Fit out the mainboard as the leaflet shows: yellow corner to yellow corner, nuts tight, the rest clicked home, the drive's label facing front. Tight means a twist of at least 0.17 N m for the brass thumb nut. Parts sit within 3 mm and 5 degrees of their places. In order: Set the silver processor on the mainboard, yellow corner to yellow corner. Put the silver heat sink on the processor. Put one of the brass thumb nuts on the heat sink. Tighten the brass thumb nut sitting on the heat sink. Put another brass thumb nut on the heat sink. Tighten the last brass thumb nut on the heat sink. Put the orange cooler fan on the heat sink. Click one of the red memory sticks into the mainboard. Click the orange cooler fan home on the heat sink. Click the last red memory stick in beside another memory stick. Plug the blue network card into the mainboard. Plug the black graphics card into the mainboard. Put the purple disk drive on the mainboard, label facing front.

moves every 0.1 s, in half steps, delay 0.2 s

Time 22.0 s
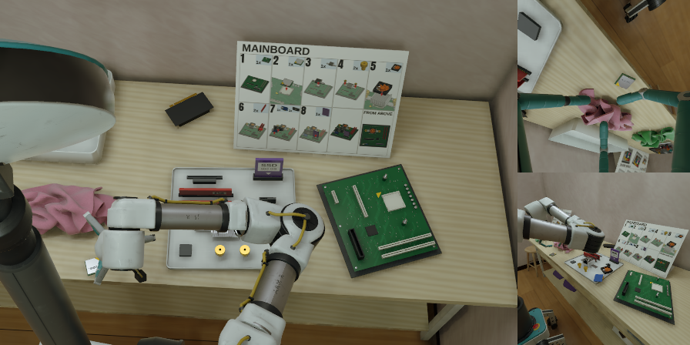C562 R421848388470586541406481472050t500469670i527516670m473516670e526805376

B521543500
B516531500
B509516500
hold
hold
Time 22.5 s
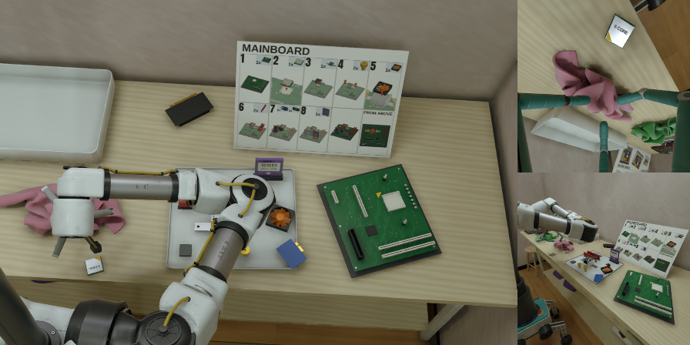C562 R398848403472587540406482472050t500469670i527516670m473516670e505805391

hold
hold
hold
hold
hold
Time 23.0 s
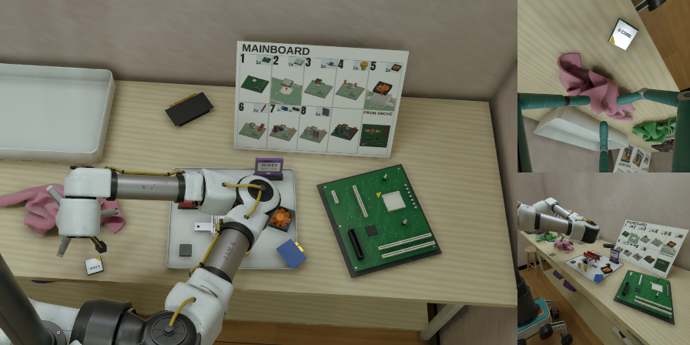C562 R401848403471587541406481472050t500469670i527516670m473516670e506805391

hold
hold
hold
R503504486495498495500
R510510474489494487500
R521524451477488476500
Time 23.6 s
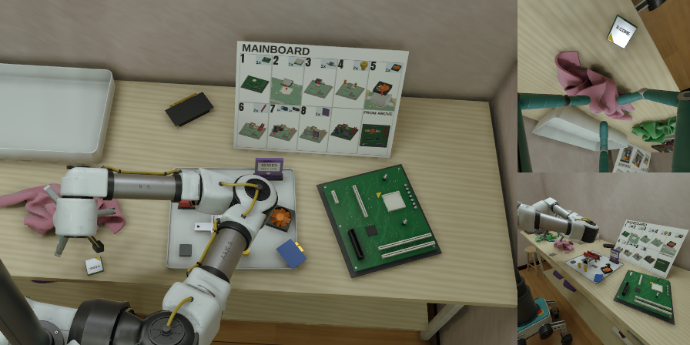C562 R400848403471587541406482472050t500469670i527516670m473516670e505805392

R531538435466484468500
R537552424459480462500
R538562420455478461500
R534568428458480466500
R528566441465484472500
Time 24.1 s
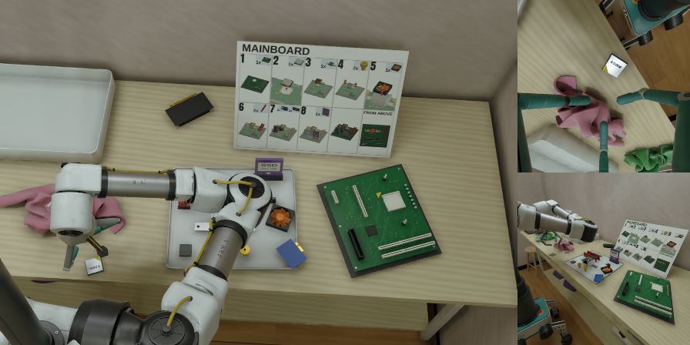C562 R405854393482595524406491467050t500469670i527516670m473516670e502806393

R517554459476490480500
R510538475484494488500
R503522486
hold
hold
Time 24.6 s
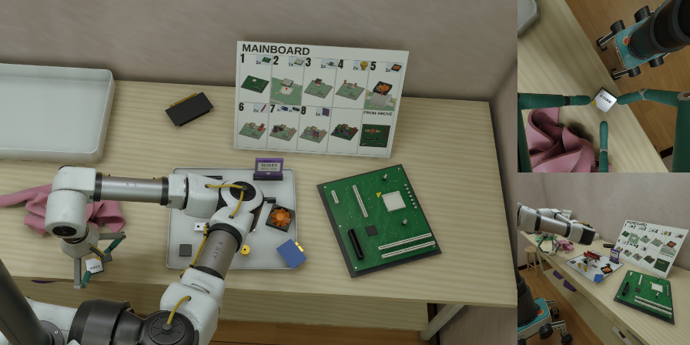C562 R412867380499600501409500458050t500469670i527516670m473516670e499811392

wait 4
R496498499
hold
hold
R498498500
hold
hold
R498498500500490498500
R498498500500478498500
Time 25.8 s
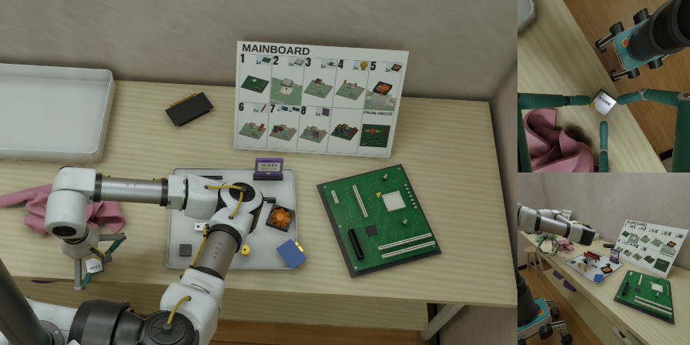C562 R412868380500600500409500458050t500469670i527516670m473516670e498812392

R498500500500460498500
R498500498500442500500
R498500498500426500500
R498498498500414500500
R498498500500408500500
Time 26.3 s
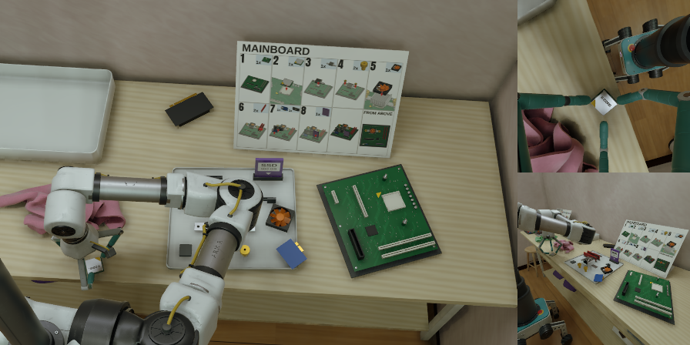C562 R412868380500600500421500438050t500469670i527516670m473516670e498810393

R500498500500404500500e508466508
R500500500500404500500
R500498500500402500500
R498500498500402500500
R498498500500402500500
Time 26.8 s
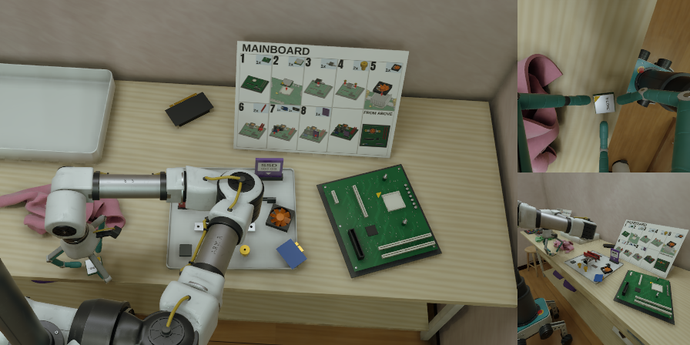C562 R412868380500600500474500403050t500469670i527516670m473516670e499804395

R498498498500402500500
R500498500500402498500
R500498500500402498500
R498500500500402500500
R498500500500402500500
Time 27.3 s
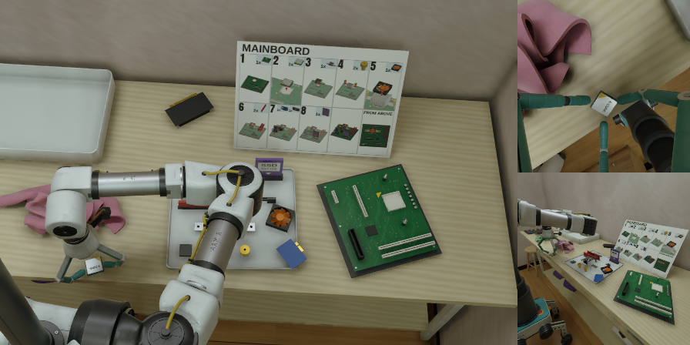C562 R413868380500600500540500409050t500469670i527516670m473516670e499799396

R500498498500402500500
R500498498500402500500
R500498498500402498500
R500498500498404498500
R498498500498406498500
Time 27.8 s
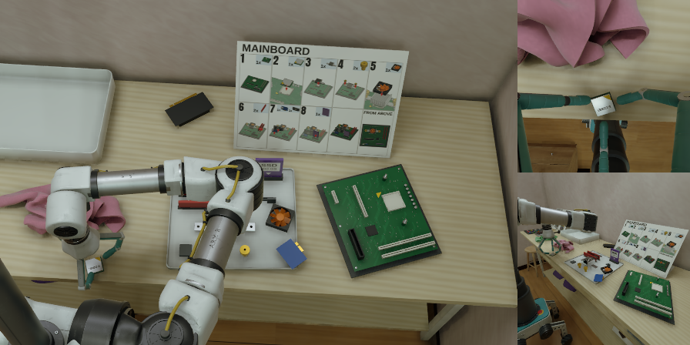C562 R413868380500600501589500454050t500469670i527516670m473516670e499795397

R498498500498412500500
R498500500500418500500
R498500498500434500500
R498498498500452500500
R498498498500472500500
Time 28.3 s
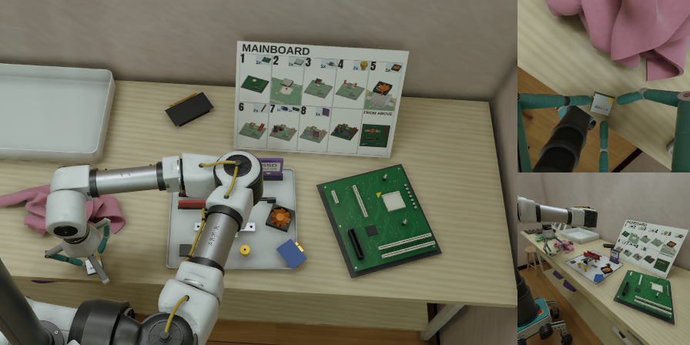C562 R413868381501600501599499514050t500469670i527516670m473516670e499791398

R498498500500486500500
hold
hold
hold
hold
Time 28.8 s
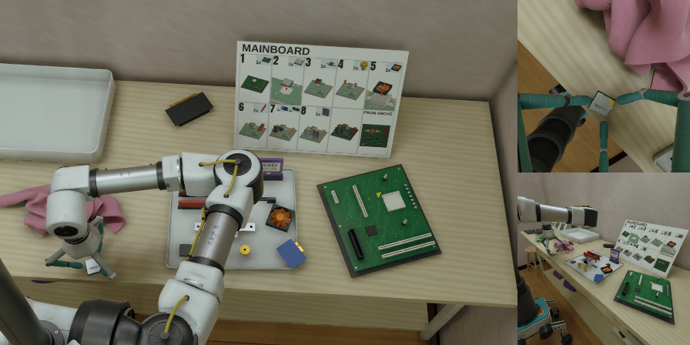C562 R413868381501600501595499531050t500469670i527516670m473516670e499790398

R498500498
R499504496
R501508496500498500500
R501510494
R501510496
R499510496
R498510498
